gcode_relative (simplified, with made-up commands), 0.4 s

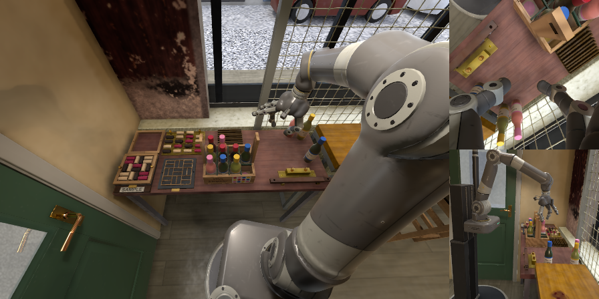R 560 22 1145, 5 10 -99, 50 86 11, 42, tips 0 -34 176, 30 125 157, 0 32 178, -30 125 157. Base. Camera 13 170 1664, 59 11 -80, 18 -98 0

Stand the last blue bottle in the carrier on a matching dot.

G91 G1 X15.7 Y-89.1 Z-21.6 A-0.2 B0.0 C-2.5 S41.9
